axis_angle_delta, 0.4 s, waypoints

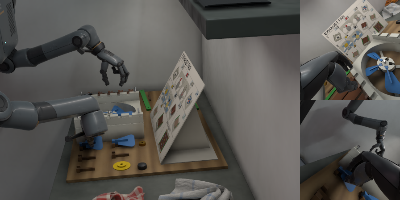R 357 -41 45, 1 42 -91, -19 89 41, 15, tips 16 34 125, 25 65 125, 6 67 124, -13 41 62. L 453 249 161, 1 0 -100, -96 27 -1, 43, tips 17 -17 124, 26 -77 125, 6 -77 124, -13 -40 67. Base. Camera 497 -1497 741, 5 93 -36, 100 -8 -5

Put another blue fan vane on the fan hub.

right position: 0.0 0.3 0.6; rotation: 0.93 0.25 0.27 0.6; gripper: 0.0; thumb: 0.2 1.5 -0.4; index: -0.1 -0.6 -0.2; middle: 0.0 -0.4 -0.2; ring: 0.0 0.0 -0.3
left position: 0.1 0.1 0.0; rotation: -0.81 0.58 -0.02 0.1; gripper: 4.4; thumb: -0.1 0.0 0.0; index: 0.0 0.0 0.0; middle: 0.0 0.0 0.0; ring: 0.0 0.0 0.0
base: 0.0 0.0 0.0
